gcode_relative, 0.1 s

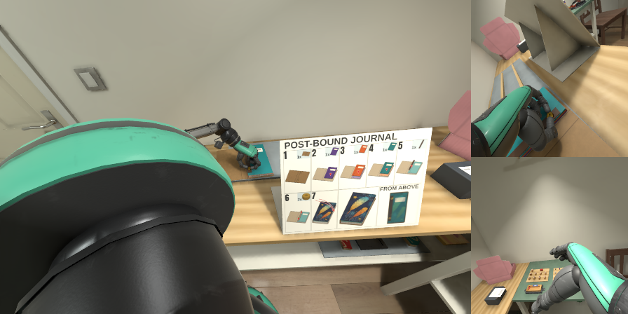R 379 -426 569, 67 43 -60, 67 -71 24, 96, tips 15 -12 123, 21 106 124, 4 106 125, -13 107 122, -28 104 102. L 369 479 28, -4 -15 -99, -70 71 -7, 3, tips 18 -34 106, 18 -58 108, 7 -45 63, -10 -43 56, -22 -41 51. Base. Head 58 38. Camera 88 74 532, 36 67 -65, 84 -53 -8

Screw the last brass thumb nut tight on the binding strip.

T2 G91 G1 X0.0 Y0.0 Z0.0 A0.1 B0.1 C-6.8 S0.0
